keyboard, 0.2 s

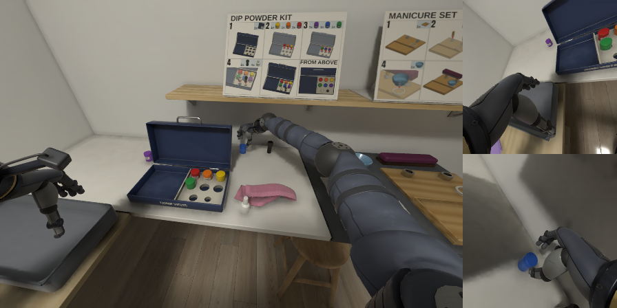R 67 425 753, -13 97 22, -48 -25 84, 52, tips 15 13 124, 24 80 126, 6 80 126, -10 40 66, -21 39 59. L -365 305 233, 0 100 0, 40 0 -91, 96, tips 15 12 123, 21 -106 124, 4 -106 125, -13 -107 122, -28 -104 102. Base. Head -24 34. Camera 499, 0 56 83, 100 0 0

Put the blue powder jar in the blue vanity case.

R> a1 f3 w2
